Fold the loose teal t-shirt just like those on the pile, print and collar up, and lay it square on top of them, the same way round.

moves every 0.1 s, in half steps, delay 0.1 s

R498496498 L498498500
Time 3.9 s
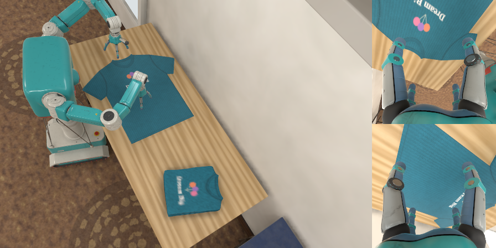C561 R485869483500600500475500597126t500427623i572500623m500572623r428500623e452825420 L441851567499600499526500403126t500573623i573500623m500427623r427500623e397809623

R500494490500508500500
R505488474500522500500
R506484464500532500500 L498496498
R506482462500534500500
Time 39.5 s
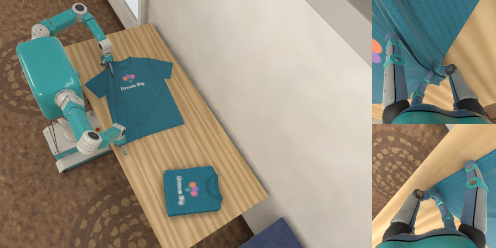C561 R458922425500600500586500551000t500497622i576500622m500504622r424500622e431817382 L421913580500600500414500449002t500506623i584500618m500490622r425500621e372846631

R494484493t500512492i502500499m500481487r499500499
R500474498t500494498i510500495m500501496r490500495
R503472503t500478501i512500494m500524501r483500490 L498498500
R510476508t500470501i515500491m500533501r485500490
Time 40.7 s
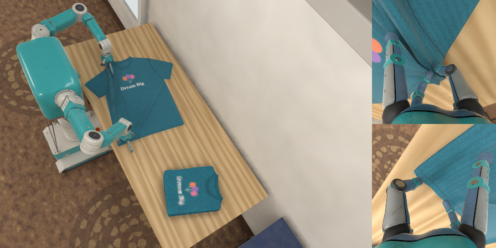C561 R467915432500600500586500551059t500463623i592500612m500536623r404500608e434819383 L421913580500600500414500449002t500506623i584500618m500490622r425500621e372846631

R524500515
R522500516
R520502514
R517504513
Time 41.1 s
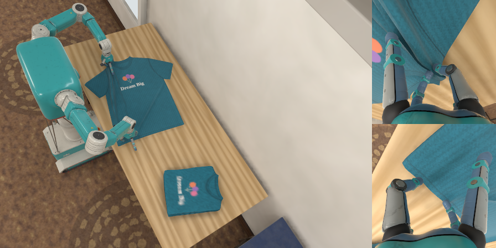C561 R472916435500600500586500551059t500463623i592500613m500536623r404500608e439822385 L421913580500600500414500449002t500506623i584500618m500490622r425500621e372846631

R514504509
R510504508
R508504507
R507504503
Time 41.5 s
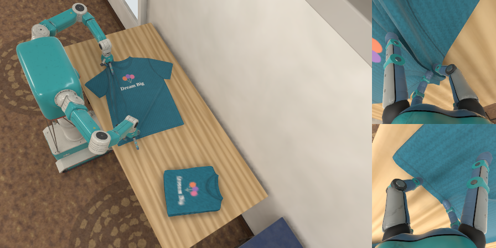C561 R475917438500600500586501551059t500463623i592500613m500536623r404500608e442825387 L421913580500600500414500449002t500506623i584500618m500490622r425500621e372846631

R504504501
hold
hold
hold
R499506504
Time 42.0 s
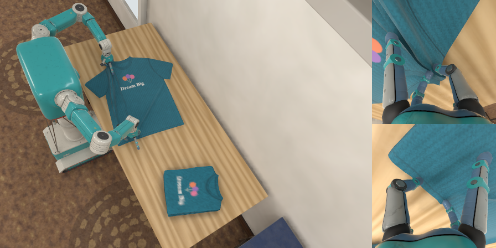C561 R476918438500600500586500551059t500463623i592500613m500536623r404500608e443826387 L421913580500600500414500449002t500506623i584500618m500490622r425500621e372846631

R498514509
R497516505
R498514500e510502508
R500510500e507500505
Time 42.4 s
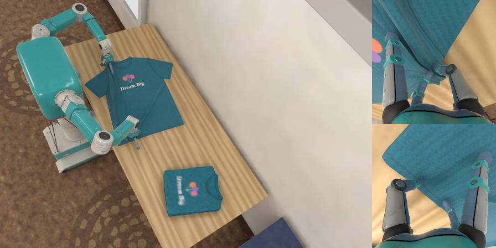C561 R476921439500600500586500551059t500463623i592500613m500536623r404500608e445828388 L421913580500600500414500449002t500506623i584500618m500490622r425500621e372846631

R500506500
R498506498
Rt500504501i505500496m500497501
Rm500496501
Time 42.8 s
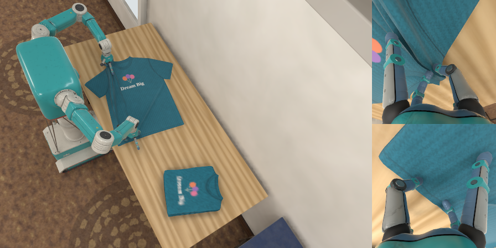C561 R476922439500600500586500551059t500463623i592500613m500536622r404500608e445828389 L421913580500600500414500449002t500506623i584500618m500490622r425500621e372846631

Rt500505500
Rt500506499m500495500
Rt500506500m500495500
Rt500505500m500495500
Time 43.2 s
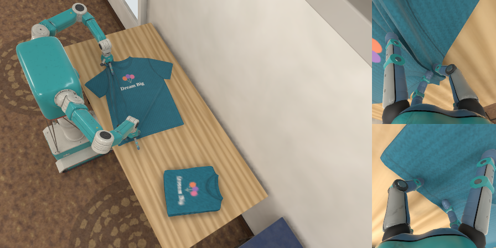C561 R476922439500600500586500551053t500466623i596500609m500533623r404500608e445828389 L421913580500600500414500449002t500506623i584500618m500490622r425500621e372846631

Rt500504500
Rt500505500m500495500
Rt500505500
Rm500496500
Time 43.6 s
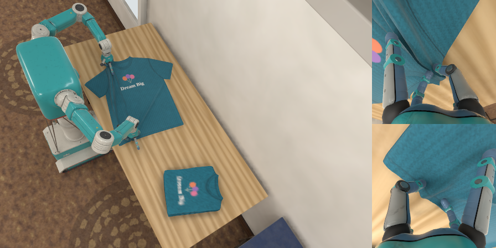C561 R476922439500600500586500551045t500471623i596500609m500530623r404500608e445828389 L421913580500600500414500449002t500506623i584500618m500490622r425500621e372846631

Rt500504500m500496500
Rt500504500m500496500
Rt500504500
Rt500504501m500496501
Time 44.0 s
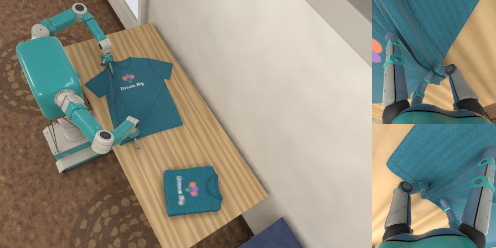C561 R476922439500600500586500551037t500476623i596500609m500527623r404500608e445828389 L421913580500600500414500449002t500506623i584500618m500490622r425500621e372846631

Rt500503501
Rt500504501m500496501
Rt500505500m500495500
Rt500505500m500495500
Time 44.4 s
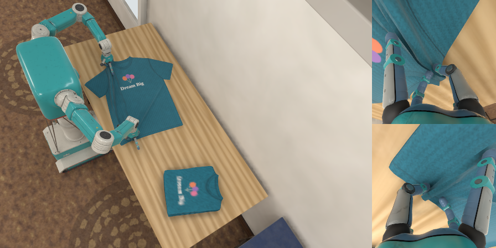C561 R476922439500600500586500551030t500481623i596500609m500524623r404500608e445828389 L421913580500600500414500449002t500506623i584500618m500490622r425500621e372846631

Rt500505500m500495500
Rt500504500m500495500
Rt500504500m500495500
Rt500504500m500495500
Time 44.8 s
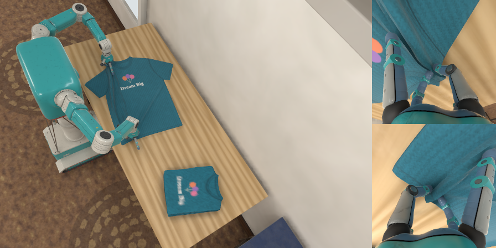C561 R476922439500600500586500551019t500487623i596500609m500520623r404500608e445828389 L421913580500600500414500449002t500506623i584500618m500490622r425500621e372846631

Rt500504500m500496500
Rt500503501m500496501
Rt500503501m500496501
Rt500504501m500498501
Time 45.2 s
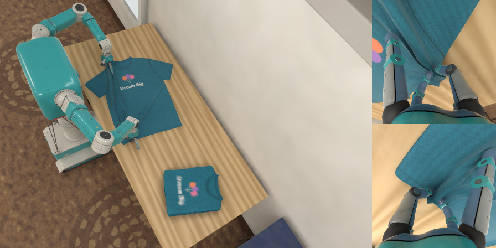C561 R476922439500600500586500551009t500492623i596500609m500515623r404500608e445828389 L421913580500600500414500449002t500506623i584500618m500490622r425500621e372846631

Rt500504500m500501500
Rt500505500
Rt500505500
Rt500510493i499500501m500482491r501500501
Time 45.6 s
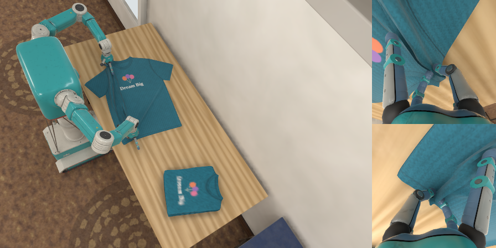C561 R476922439500600500586500551004t500497623i596500609m500515623r404500608e445828388 L421913580500600500414500449002t500506623i584500618m500490622r425500621e372846631

Rt500520483i497500503m500466477r504500503
Rt500527473i494500505m500458462r506500505
Ri493500505
Ri494500504m500461464r505500504
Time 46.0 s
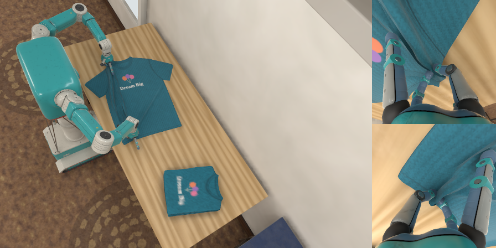C561 R476922439500600500586500551000t500499622i593500611m500513622r407500611e445828389 L421913580500600500414500449002t500506623i584500618m500490622r425500621e372846631

Rt500527475i495500504r505500504
Ri494500504r506500504
Rr506500504
Rr504500502
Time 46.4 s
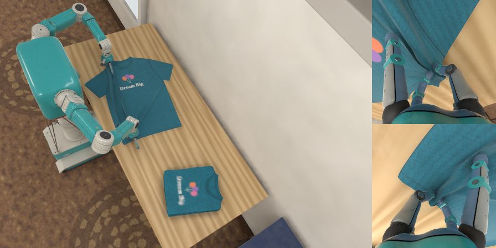C561 R476922439500600500586500551000t500499622i587500616m500513622r413500616e445828389 L421913580500600500414500449002t500506623i584500618m500490622r425500621e372846631

Ri495500503r504500502
Ri495500503r504500502
Rt500526475m500461465r505500503 Lt500481486m500527480
R497496497t500525477m500462467r505500502 L500496500t500476481m500534472
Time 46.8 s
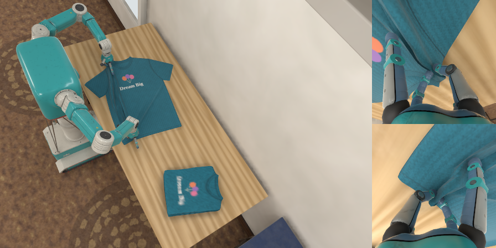C561 R476922439500600500586500551000t500499622i581500620m500513622r419500619e445828389 L421913580500600500414500449002t500506623i584500618m500490622r425500621e372846631

R498484498t500525478m500463469 L500492500t500475480m500535470
R502470502t500525478r502500501 L496488501
R505458503t500524479m500464470r502500501 L490484502
R508450508 L487476505
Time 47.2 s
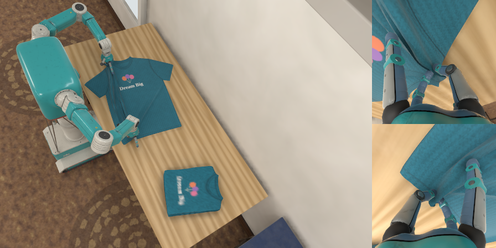C561 R477918439500600500586500551000t500499622i579500621m500512622r423500621e444826388 L420912580500600500414500449001t500506623i584500618m500491622r425500621e372845631

R513444513m500465471 L485468507
R516442517 L482462510
R517442521 L478456511
R515446521t500524480 L478456511
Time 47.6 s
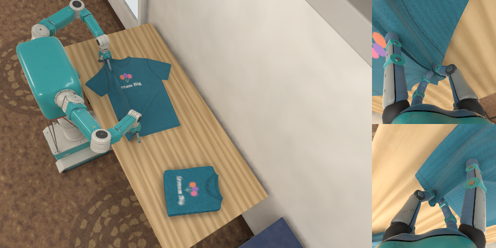C561 R480906443500600500586500551000t500499622i579500621m500512622r425500622e443823388 L417905582500600500414500449001t500506623i584500618m500491622r425500621e369842634

R513454520 L480460511
R509472512m500465472 L487474507
hold
hold
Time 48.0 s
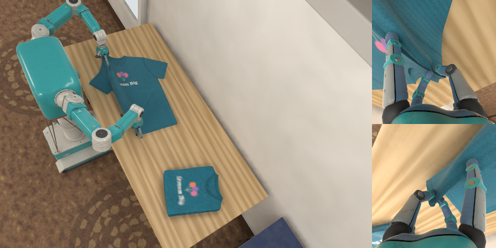C561 R482899446500600500586500551000t500499622i579500621m500512622r425500622e445823389 L414898584500600500414500449001t500506623i584500618m500491622r425500621e365837636

hold
hold
hold
hold
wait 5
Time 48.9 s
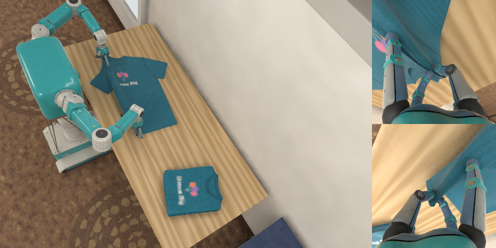C561 R482899446500600500586500551000t500499622i579500621m500512622r425500622e445823389 L414898584500600500414500449001t500506623i584500618m500491622r425500621e365837636

R500484502502500498500 L494484501502502498500
R501470506503500495500 L491470504503502495500
R499464506503500495500 L491464504503500495500
R499462506503500495500 L490464502503500495500
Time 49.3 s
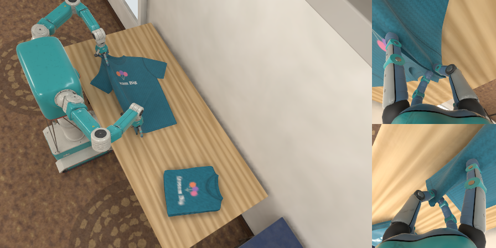C561 R483895447502600501586498551000t500499622i579500621m500512622r425500622e444822389 L413895584502600501414502449001t500506623i584500618m500491622r425500621e364835636

R502460508503500495500 L489460505505500495500
R502458508503500493500 L487456505505500495500
R500454508505500493500 L487454505505500493500
R498452511505500493500 L487454505505500493500
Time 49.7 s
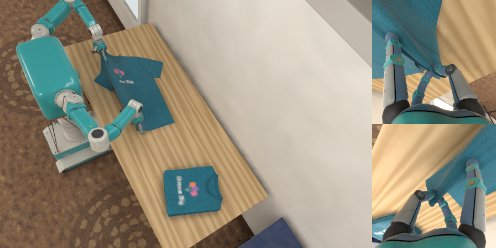C561 R483887449506600503586493551000t500499622i579500621m500512622r425500622e442820388 L411886585506600504414507450001t500506623i584500618m500491622r425500621e361830637

R498450509505500493500 L485450505505500493500
R498448509505500493500 L485448505505500493500e478466503
R495446507506500490500 L485448505504500491500e476464501
R493444508506500490500 L483446506506500490500
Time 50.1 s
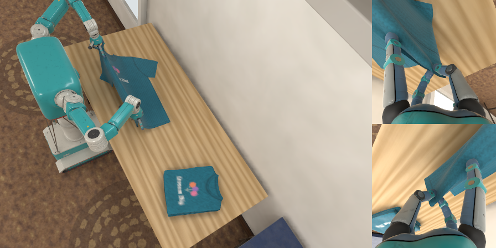C561 R483876451512599507585486550000t500499622i579500621m500512622r425500622e439817387 L408876586512599507415514450001t500506623i584500618m500491622r425500621e356823638

R492442508506500490500 L483442506506498490500
R490442508506500490500m500465471 L483442506506498490500
R490440508506500488500 L481440506508500488500
R487438507508500488500 L479440507508500488500
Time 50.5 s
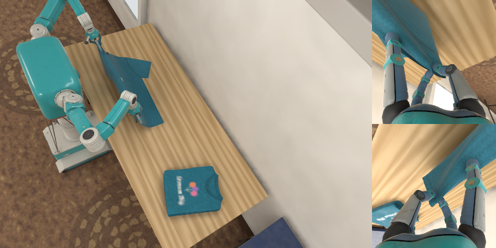C561 R482864454520597512584477550000t500499622i579500621m500512622r425500622e435815385 L405863588520597512416523450001t500505623i584500618m500491622r425500621e351816638

R485438505508500488500 L481438506508500488500
R483438506507500486500 L481438506508500488500
R483438506507500486500 L481438506508500488500
R483438506508500488500 L479438507510500488500m500535469e464468496
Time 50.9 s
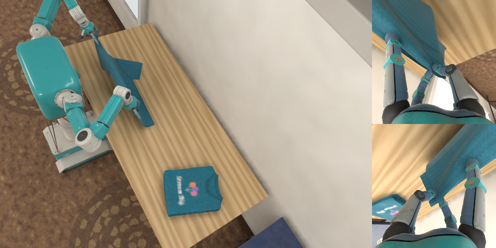C561 R479850455529594517581466548000t500499622i579500621m500512622r425500622e431813384 L401850589529594517419534452001t500505622i584500618m500490623r425500621e344810638

R483438506508500488500 L479438505510500488500
R482436504507500486500 L479438505508500488500
R480436504508500488500 L480438504508500488500
R481438506508500488500t500523480 L480438504508500488500
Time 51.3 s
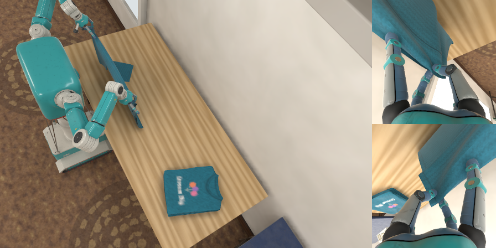C561 R475837457538590522577456546000t500499622i579500621m500512622r425500622e428812382 L396836590538590522423544454001t500505622i584500618m500490623r425500621e337804637

R484440503508500488500 L480438504508500488500
R484440503508500490500 L482438504506498488500
R484440503506500490500 L482440502506498488500
R486442501506500488500 L482444502506500490500e477482491
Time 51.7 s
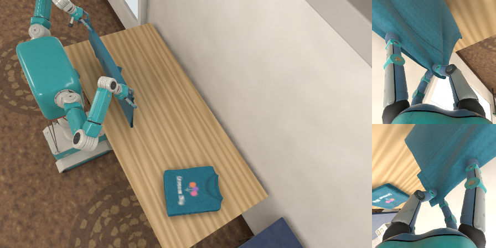C561 R472824458545585527573447543000t500499622i579500621m500512622r425500622e428812383 L392823591546585527427553456001t500505622i584500618m500490623r425500621e332800635

R484444502506500490500 L484444503506500490500
R484444500506500490500 L484444502506500490500
R486446501504500491500 L484446502506500490500
R486448501504500491500 L484450502507500492500e481480488
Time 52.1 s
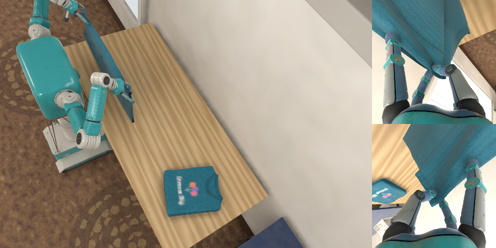C561 R469811458552580531569440541000t500499622i579500621m500513622r425500622e431811384 L389811592552580530431560459001t500505622i584500618m500490623r425500621e328796633

R485452499505502493500 L486452501505500493500e476478485
R485454499505502493500 L485452499505498493500e481482488
R485456499505500493500e513490513 L487454499505498493500e483482487
R488456501505500493500 L490458500505500493500e481484488
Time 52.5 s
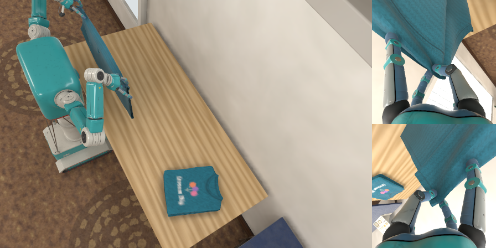C561 R466801459556576533565435538000t500499621i579500621m500513623r425500622e436810388 L386801592556576533435565461001t500505622i584500618m500490623r425500621e324792630

R487458499505500493500 L488460501505500493500e486488491
R487464499503500495500 L488462501503500495500e492490492
R489466498503500495500 L489466498503500495500e488488490
R491470498503500495500 L492470500503500495500e483488489
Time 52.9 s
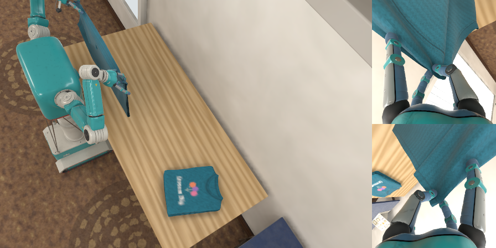C561 R463793459559572535563431537000t500499621i579500621m500513623r425500622e439807391 L384793592559572535438569463001t500505622i584500618m500490623r425500621e321789628

R494480499 L494480499
hold
R500498500
hold
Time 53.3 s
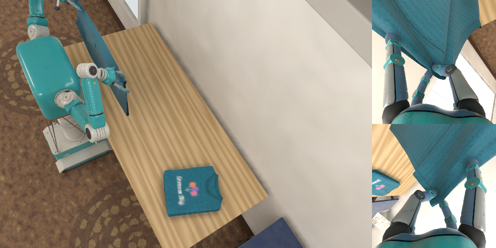C561 R463790459561571536561430536000t500499621i579500621m500513623r425500622e441806393 L383790592561571536439570464001t500505622i584500618m500490623r425500621e319787627

hold
hold
hold
hold
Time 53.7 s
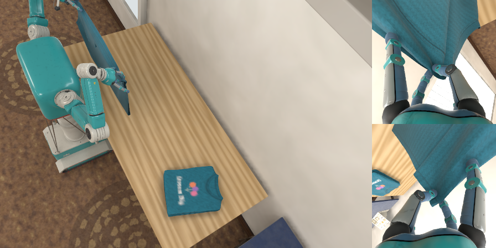C561 R462790459561571536561430536000t500499621i579500621m500513623r425500622e441806393 L383790592561571536439570464001t500505622i584500618m500490623r425500621e319787627

hold
hold
hold
hold
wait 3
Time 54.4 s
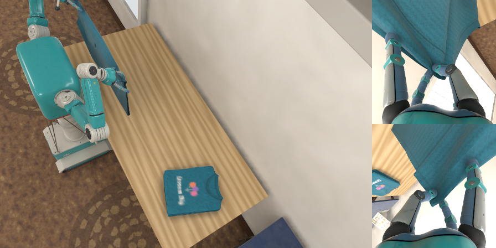C561 R462790459561571536561430536000t500499621i579500621m500513623r425500622e441806393 L383790592561571536439570464001t500505622i584500618m500490623r425500621e319787627

hold
hold
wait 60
R490504492502500498500 L488504494503500497500
R482512485503500495500 L479512490503500495500
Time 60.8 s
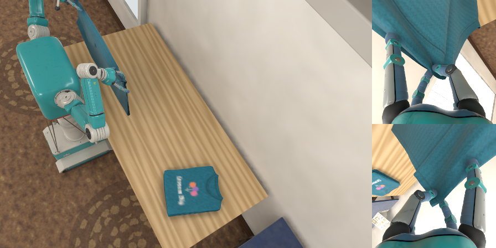C561 R462790459561571536561430536000t500499621i579500621m500513623r425500622e441806393 L383790592561571536439571464001t500505622i584500618m500490623r425500621e319787627

R480516484503500495500 L477516489503500495500
R485520489501500496500 L484522493
R495528495 L493528497500500498500
R500532498 L498530500
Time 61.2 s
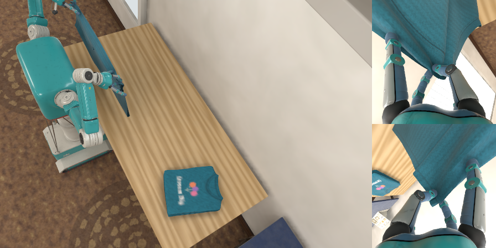C561 R459795456563568537559427535000t500499621i579500621m500513623r425500622e434809387 L380795590563568537441573465001t500505622i584500618m500490623r425500621e316789627

R500530500 L500530502
R504528501 L503530503
R514528507500500502500 L512528508500500502500
R523526513 L523526513
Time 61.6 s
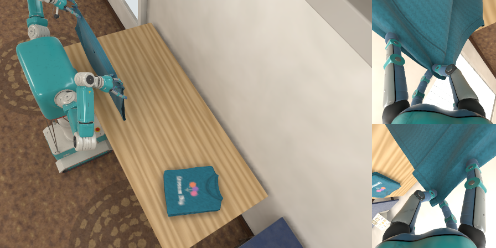C561 R460802456563568537559427535000t500499621i579500621m500513623r425500622e427812382 L380802591563568537441573465001t500505622i584500618m500490623r425500621e314791629

R531526518498500502500 L531524518498500502500
R535524521497500505500 L533524521497500503500e504510507
R537526520 L536526523498500502500e506510507
R535526521 L535526521498500502500
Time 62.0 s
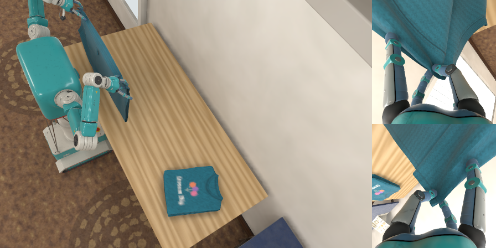C561 R467808461561571536561429536000t500499621i579500621m500513623r425500622e428812382 L387808595561570536440571464001t500505622i584500618m500490623r425500621e315794631

R533526519498500502500 L533526519498500502500
R533526519 L533526519498500502500
R535528521498500502500 L533528519
R535528519 L535526519498502502500
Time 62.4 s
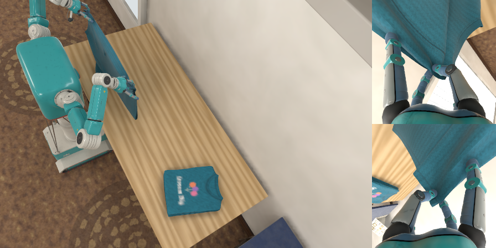C561 R475815465560572535562431537000t500499621i579500621m500513623r425500622e431812384 L395815599560572535438569463001t500505622i584500618m500490623r425500621e318796633

R535528521500500502500 L535528521
R538528522498500502500 L536528523498500502500
R538528522 L538528522
R537528520498500502500 L540528522498500502500
